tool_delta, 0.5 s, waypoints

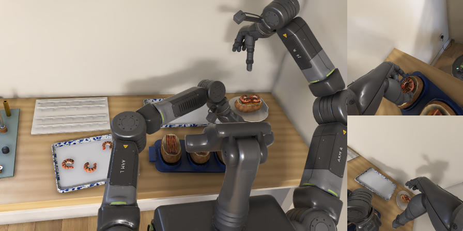R 274 506 929, 0 100 0, -20 0 98, 96, tips 15 -12 123, 21 106 124, 4 106 125, -13 107 122, -28 104 102. L 282 792 827, 0 100 0, -98 0 20, 29, tips 15 -17 124, 15 -77 125, 6 -45 68, -10 -41 60, -22 -40 54. Base. Camera 1732, 7 63 77, 99 -11 0

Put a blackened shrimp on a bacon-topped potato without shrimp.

R500500500500500500500 L509522479500499504504t500503500i500497500m500501506r500501506l501501505 B500500500
